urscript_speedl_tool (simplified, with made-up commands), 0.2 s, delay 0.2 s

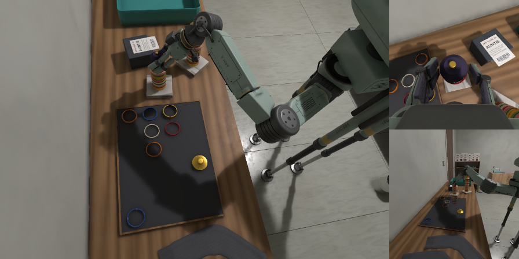R -75 664 581, -66 75 6, 15 5 99, 68. Base. Camera 841, 9 91 41, 100 -9 0

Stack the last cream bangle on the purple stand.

speedl(in_tool([-0.101, -0.011, -0.117, 0.02, 0.01, -0.02]), a=5)
rq_move(111)
set_base([0.000, 0.000, 0.00])
